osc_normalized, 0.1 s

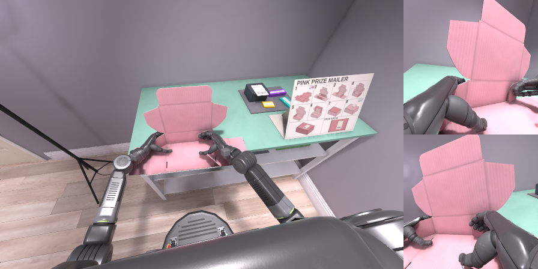R 438 -78 850, 30 76 -58, 95 -17 26, 66, tips 15 6 124, 21 87 125, 4 86 125, -12 89 122, -28 91 109. L 495 80 825, 14 -85 -51, -92 8 -38, 74, tips 25 -3 123, 21 -92 126, 4 -92 126, -12 -93 122, -27 -95 107. Base. Head -10 50. Camera 78 -14 1391, 61 -11 -78, -17 -98 0

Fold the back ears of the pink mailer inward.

[0.003, 0.004, -0.001, 0.000, 0.000, 0.000, -0.41, 0.005, -0.004, 0.007, 0.000, 0.000, 0.000, 0.000, 0.000, 0.000, 0.000, 0.000, 0.000, 0.000, 0.000, 0.000, 0.000, 0.003, 0.000, 0.000, 0.000, 0.000, -0.80, 0.000, 0.000, 0.000, 0.000, 0.000, 0.000, 0.000, 0.000, 0.000, 0.000, 0.000, 0.000, 0.000, 0.000, 0.000, 0.000, 0.000, 0.000, 0.000, 0.000]
